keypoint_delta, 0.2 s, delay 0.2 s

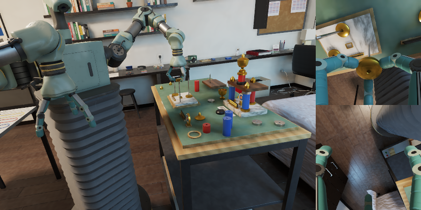R -294 230 510, 0 100 0, 74 0 67, 142, tips 0 -82 147, 71 41 147, -71 41 147. L 98 287 1078, 0 100 0, 38 0 -92, 41, tips 0 30 132, 24 -14 132, -24 -14 132. Base. Camera 463, -4 37 93, 99 10 0

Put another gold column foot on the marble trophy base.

R500500500 L500509499494500513506500486t500495498i494503497m505503497 B500500500
